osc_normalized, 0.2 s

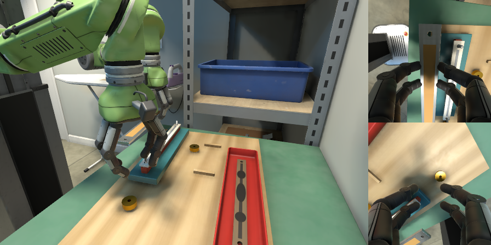R 442 -213 89, 0 1 -100, -68 -73 -1, 37, tips 19 -27 147, 18 27 147, -18 27 146, -18 -27 147. L 393 29 90, -1 0 -100, 100 -8 -1, 24, tips 18 19 145, 18 -21 146, -18 -21 146, -18 20 145. Base. Camera 598 -518 297, -18 91 -37, 98 19 -1

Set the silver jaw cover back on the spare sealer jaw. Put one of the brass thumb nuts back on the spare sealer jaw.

[0.002, -0.115, -0.041, 0.003, -0.009, 0.508, 0.41, 0.000, 0.000, 0.000, 0.000, 0.000, 0.000, 0.000, 0.000, 0.000, 0.000, 0.000, 0.000, 0.174, -0.078, -0.005, 0.000, 0.000, 0.000, 0.84, 0.000, 0.000, 0.000, 0.000, 0.000, 0.000, 0.000, 0.000, 0.000, 0.000, 0.000, 0.000, 0.000, 0.000, 0.000]
